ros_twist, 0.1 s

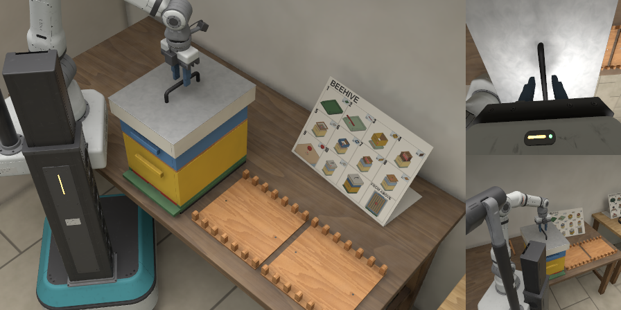R -63 -389 390, 0 1 -100, -76 -65 -1, 34. Base. Camera -1458 -378 1552, 68 -8 -73, -11 -99 0

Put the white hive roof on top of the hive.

twist: {linear: {x: 0.000, y: 0.000, z: 0.185}, angular: {x: 0.00, y: 0.00, z: 0.00}}
gripper: {position: 0.074}
cmd_vel: {linear: {x: 0.000, y: 0.000}, angular: {z: 0.00}}
